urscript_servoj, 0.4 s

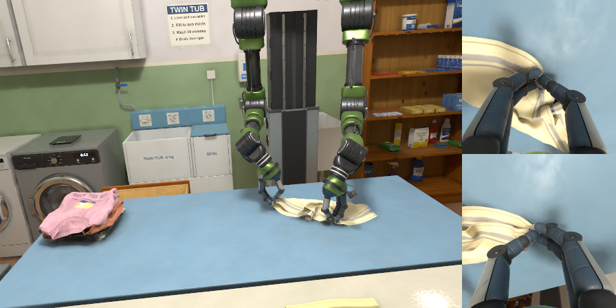R joints 15 -22 106 44 -75 94, 346 -204 892, 5 5 -100, -46 -88 -7, 0, tips 0 -9 143, 12 1 146, -12 2 146. L joints -24 8 75 33 -56 123, 493 -16 876, 0 0 -100, 37 -93 0, 0, tips 0 6 145, 12 -5 146, -12 -8 147. Torso joints 807. Base. Camera 1482 -430 1458, -95 7 -31, 9 99 -6
servoj([0.2537, -0.3909, 1.8429, 0.7709, -1.3117, 1.6384]) # right
rq_move(255) # right
set_thumb([0.000, -0.009, 0.143]) # right
set_index([0.012, 0.001, 0.146]) # right
set_middle([-0.012, 0.002, 0.146]) # right
servoj([-0.4164, 0.1351, 1.3029, 0.5737, -0.9827, 2.1533]) # left
rq_move(255) # left
set_thumb([0.000, 0.006, 0.145]) # left
set_index([0.012, -0.005, 0.146]) # left
set_middle([-0.012, -0.008, 0.147]) # left
set_torso([0.807])
set_base([0.000, 0.000, 0.0000])

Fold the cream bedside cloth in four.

servoj([0.2537, -0.3907, 1.8421, 0.7710, -1.3112, 1.6379]) # right
rq_move(254) # right
set_thumb([0.000, 0.012, 0.131]) # right
set_index([0.012, -0.017, 0.135]) # right
set_middle([-0.012, -0.018, 0.135]) # right
servoj([-0.4147, 0.0996, 1.4237, 0.5267, -1.0357, 2.2546]) # left
set_thumb([0.000, -0.022, 0.128]) # left
set_index([0.012, 0.016, 0.135]) # left
set_middle([-0.012, 0.015, 0.135]) # left
